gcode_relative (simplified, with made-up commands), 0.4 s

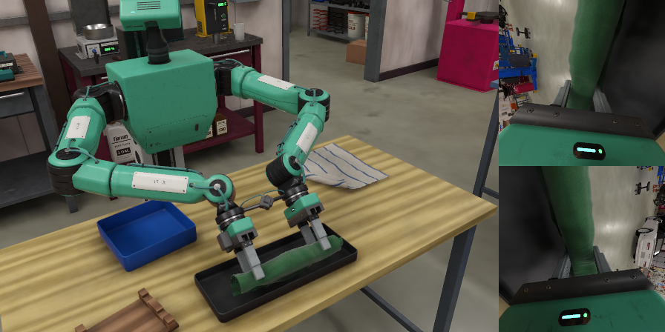R 846 -128 72, 74 -3 -67, 67 -3 74, 43. L 854 53 72, 74 -3 -67, -67 2 -74, 43. Base. Camera 1462 -489 736, -76 44 -48, 53 85 -4

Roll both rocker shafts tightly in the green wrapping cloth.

T1 G91 G1 X-0.3 Y-0.1 Z-6.1 A0.0 B0.0 C0.0 S39.3
T2 G91 G1 X-0.6 Y0.1 Z-5.9 A0.0 B0.0 C0.0 S39.4
